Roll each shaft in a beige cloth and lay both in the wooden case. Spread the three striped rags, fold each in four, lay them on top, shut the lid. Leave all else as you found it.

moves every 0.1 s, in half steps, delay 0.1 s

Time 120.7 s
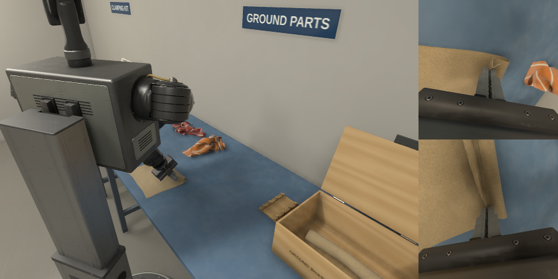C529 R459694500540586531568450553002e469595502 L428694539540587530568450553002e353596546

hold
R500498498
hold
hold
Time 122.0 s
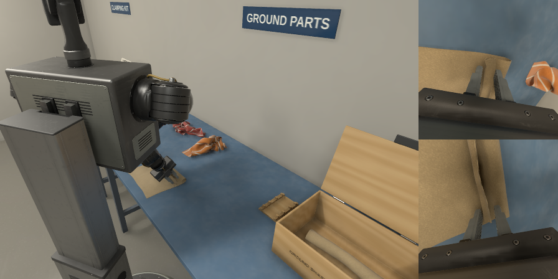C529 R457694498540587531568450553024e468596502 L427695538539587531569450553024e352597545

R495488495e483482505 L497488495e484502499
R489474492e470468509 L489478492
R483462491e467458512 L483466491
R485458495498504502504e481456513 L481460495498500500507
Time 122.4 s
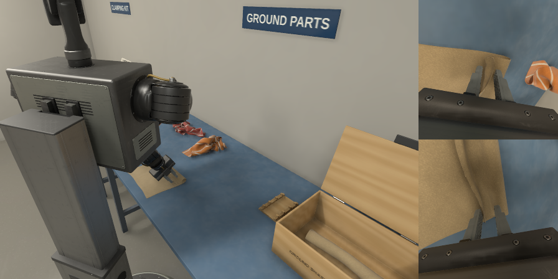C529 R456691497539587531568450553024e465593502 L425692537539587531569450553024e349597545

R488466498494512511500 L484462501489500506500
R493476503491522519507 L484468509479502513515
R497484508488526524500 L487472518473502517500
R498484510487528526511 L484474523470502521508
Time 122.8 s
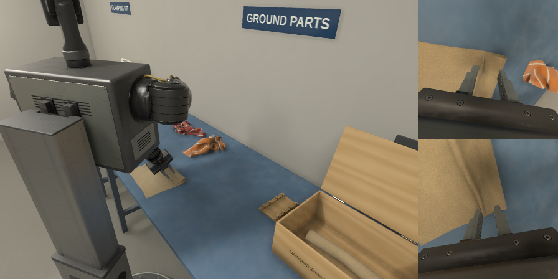C529 R453685497535591523577458548024e467585505 L422685537536591523571458556039e347590548

R496484511487528526500 L479474525470502521500
R494484513489528527514 L477476524468502519516
R491484515490526525500 L471480527469502515500
R493486515490526525504 L468484533468504509521
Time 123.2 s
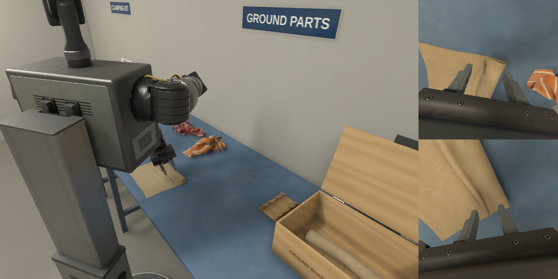C529 R452682500521597511591476534038e483580506 L418680542524597503576480562063e349581550

R493490517490528523500 L463492536469504501500
R493494519493532517505 L459500537470504495523
R491498519496534511500 L457506537471504493500
R491498517499538506505 L457506537473504493514
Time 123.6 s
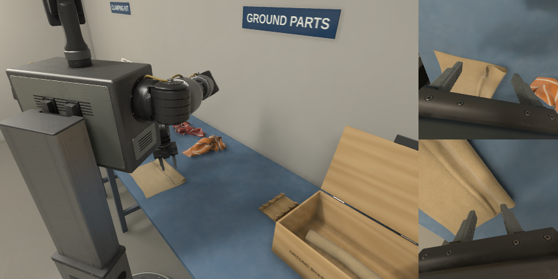C529 R451680503509600502598491516047e495578505 L410679549523596482578493562100e344578551

R493500517501538504500 L464504530477504494500
R491502517502540502504 L473502524483502495500
R493506519502538502500 L486502512490500498500
R491506519502538502505
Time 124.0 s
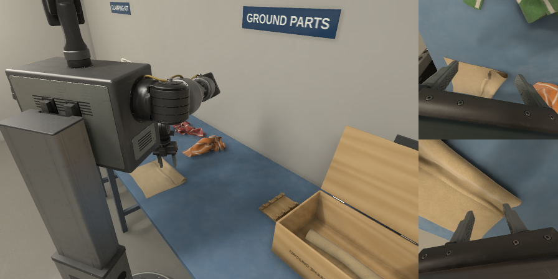C529 R449680507507600500599493489056e497580504 L404679555526591467579499561110e342579550

R490506521501538504500
R488506520502538502505e496506499
R488506520502538502500e496506499
R488504520502538502505e494508499
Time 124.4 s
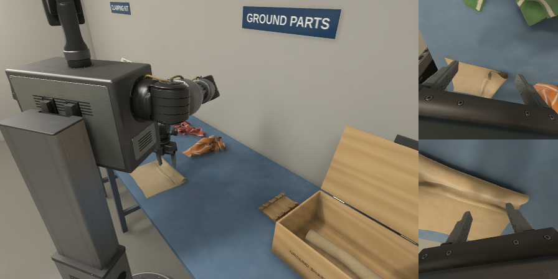C529 R447682511505600499593495464066e496582504 L403680555526591467579500562110e342579550

R490506521502538502500e498512498
R490506521502538502504e498512498
R491506519501538504500e498512498
R490504521501538504505
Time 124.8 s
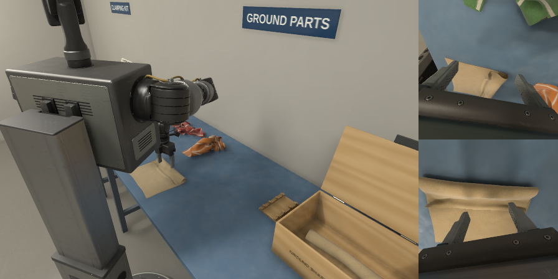C529 R445683515503600499580497440075e495584503 L403680555526591467579500562110e342579550

R490506521502538502500
R491506519502536502500 L500500500
R494504511502524502500
hold
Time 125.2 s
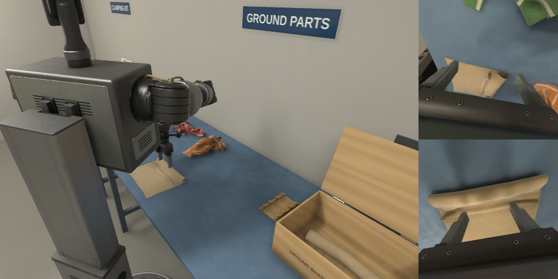C529 R443684519500600500563500422080e494587503 L403680555526591467579500562110e342579550

R500500500
hold
hold
R502510502
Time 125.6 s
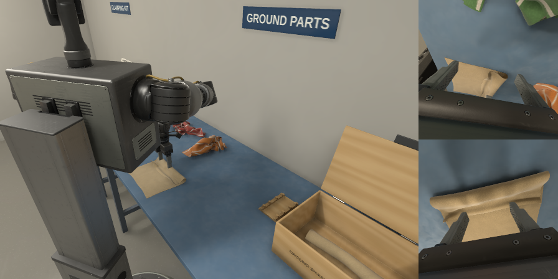C529 R443684519500600500561500421080e495587503 L403680555526591467579500562110e342579550

R505522505
R507532505
R508530503
R504524501
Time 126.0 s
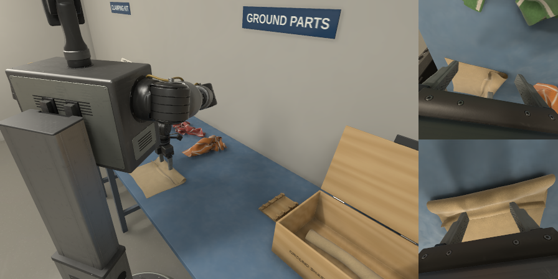C529 R444688520500600500561500421080e494590502 L403680555526591467579500562110e342579550

R504514503
R509506508
R516500513
R523500516
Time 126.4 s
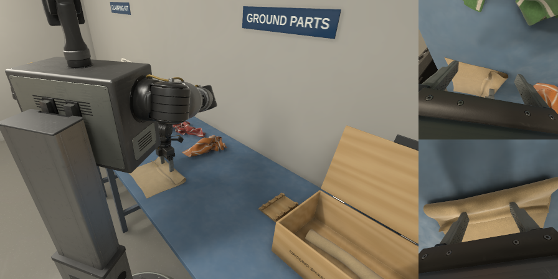C529 R445691521500600500561500421080e494592501 L403679555526591467579500562110e342579550

R525500519
R525500519
R525502519
R525502519
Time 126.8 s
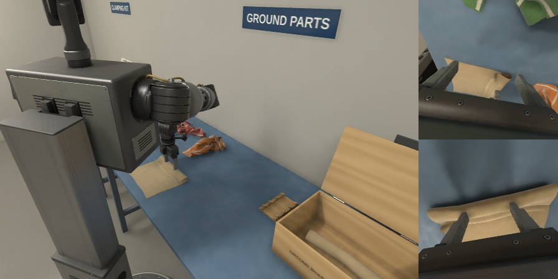C529 R450691524500600500561500421080e497591501 L403680555526591467579500562110e342579550

R523500516
R523502516
R523502518
R523502518
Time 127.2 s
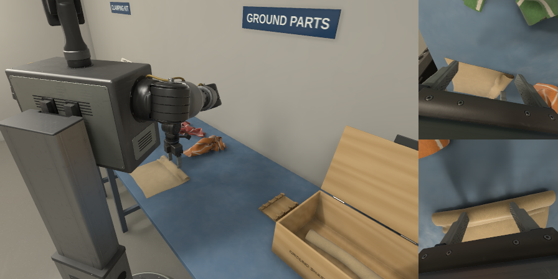C529 R455691528500600500561500421080e499590501 L403680555526591467579500562110e342579550

R522504516
R514502511
hold
hold
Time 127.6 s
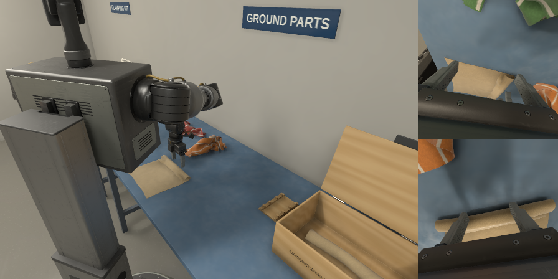C529 R458691531500600500561500421080e500589501 L403680555526591467579500562110e342579550

hold
hold
R497502495
R491502492
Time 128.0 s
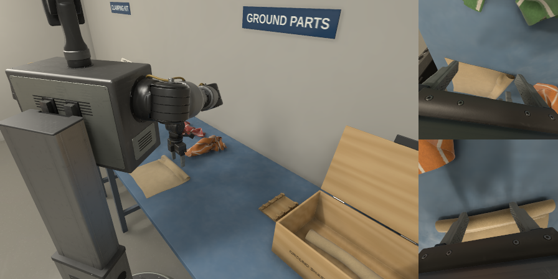C529 R458691531500600500561500421080e500589501 L403680555526591467579500562110e342579550

R484500487
R480496484
R477496482
R477498482
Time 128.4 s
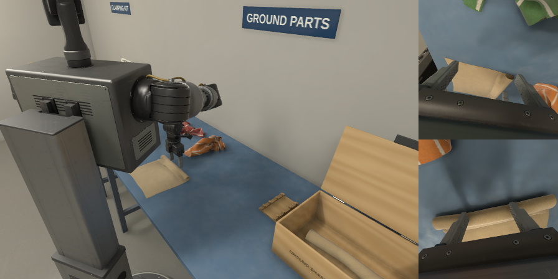C529 R455691528500600500561500421080e499590501 L403680555526591467579500562110e342579550

R477500482
R477502482
R475502481
R475502481
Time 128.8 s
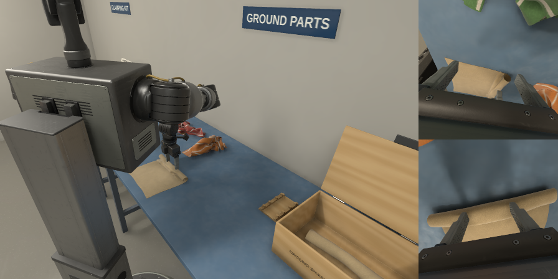C529 R451691525500600500561500421080e498591501 L403680555526591467579500562110e342579550

R475502481
R477502482
R477504482e483502503
R477506482
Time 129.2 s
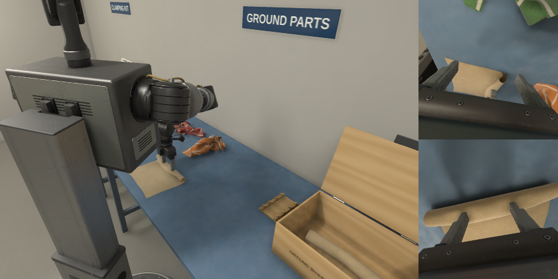C529 R446690521500600500561500421080e495592501 L403680555526591467579500562110e342579550

R477508482
R479512482
hold
R496508497
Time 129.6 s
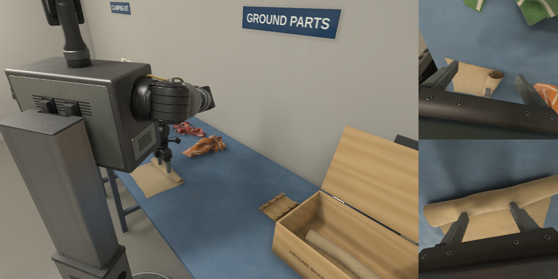C529 R441691518500600500561500421080e492592502 L403679555526591467579500562110e342579550

hold
hold
hold
hold
R504496501
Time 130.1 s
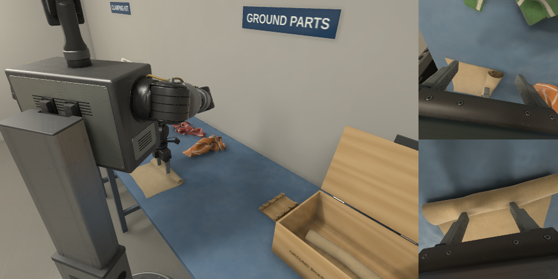C529 R441691517500600500561500421080e492593502 L403679555526591467579500562110e342579550

R504486501
R507480505
R512480510
R523488518
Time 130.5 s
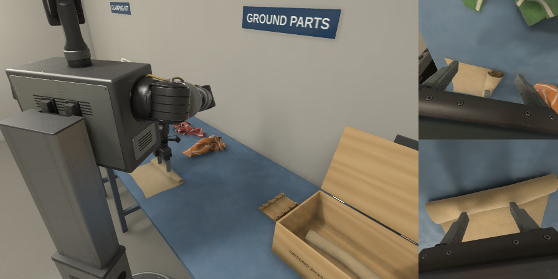C529 R442689518500600500561500421080e493591502 L403680555526591467579500562110e342579550

R532494524
R534500526
R527500521
R516500511
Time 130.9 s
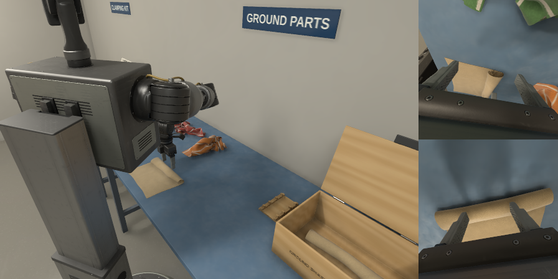C529 R448688523500600500561500421080e496589502 L403680555526591467579500562110e342579550

hold
R500500500
hold
hold
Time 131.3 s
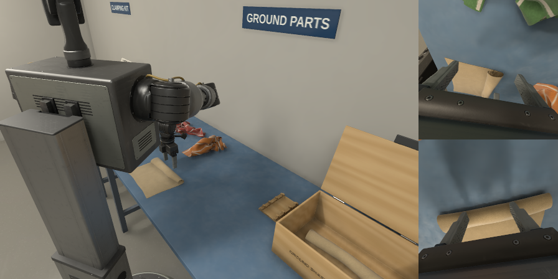C529 R449688523500600500561500421080e497589502 L403679555526591467579500562110e342579550

R500508500
R498516498
R498518498
R496514497
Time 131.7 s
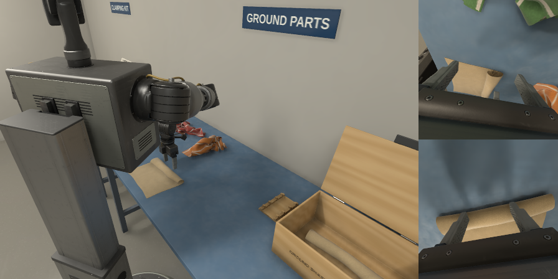C529 R449690523500600500561500421080e497590501 L403680555526591467579500562110e342579550

R491506492
R482500485
R475498481
R473498481
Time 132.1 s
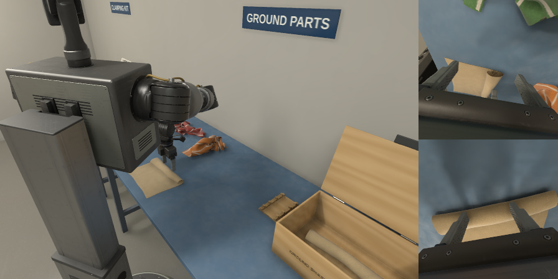C529 R447691521500600500561500421080e495591501 L403680555526591467579500562110e342579550

R473500479
R473502479
R473502479
R473502479
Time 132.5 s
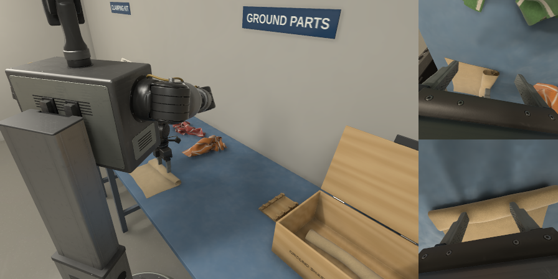C529 R441690518500600500561500421080e493593501 L403680555526591467579500562110e342579550

R473504479
R473504479
R475508481
R478510484
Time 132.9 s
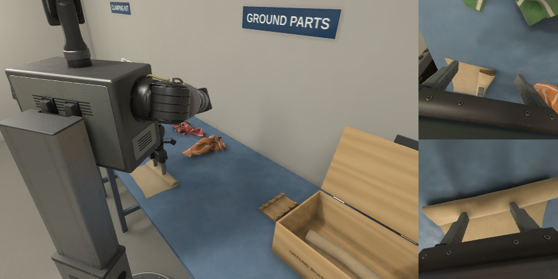C529 R436691513500600500561500421080e489594502 L403679555526591467579500562110e342579550

R486510489
hold
hold
hold
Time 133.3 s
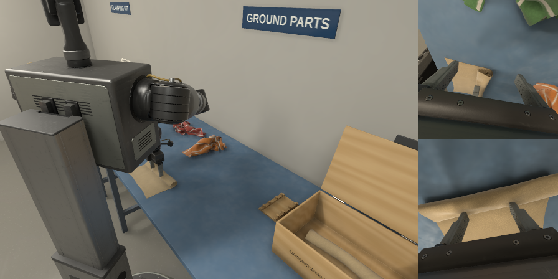C529 R433691512500600500561500421080e486595501 L403680555526591467579500562110e342579550

R502494500
R502484500e501482506
R505476505
R513478508
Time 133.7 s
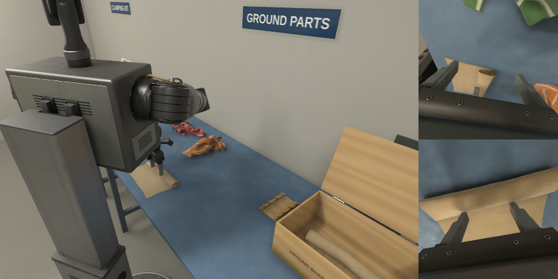C529 R433689512500600500561500421080e487594502 L403679555526591467579500562110e342579550

R527486519
R536496525
R536500527
R528500523
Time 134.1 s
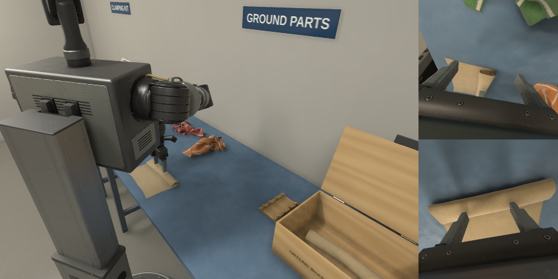C529 R439687515500600500561500421080e490591502 L403680555526591467579500562110e342579550

R518498513
hold
R500500500
hold
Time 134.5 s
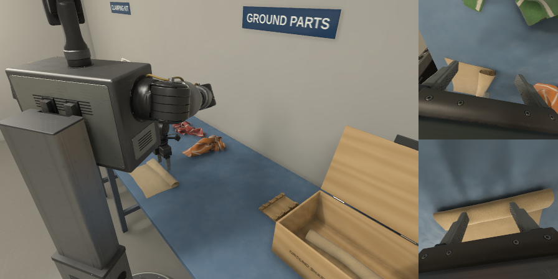C529 R442687518500600500561500421080e493590502 L403680555526591467579500562110e342579550

hold
R504506501
R508510503
R509512506
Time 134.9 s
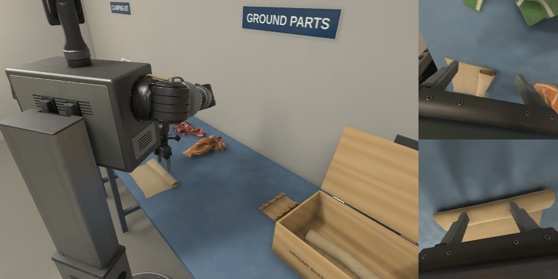C529 R442688518500600500561500421080e493590502 L403680555526591467579500562110e342579550

R507512505
R504512503
R500512500
R491506492
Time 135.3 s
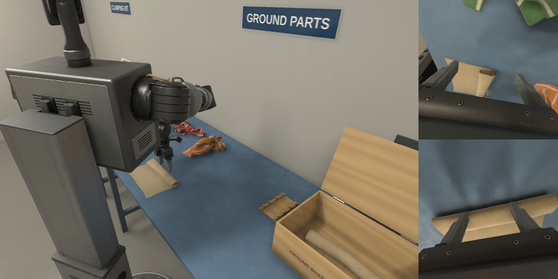C529 R443690519500600500561500421080e493592502 L403680555526591467579500562110e342579550

R480500484
R473498481
R473498481
R473498479
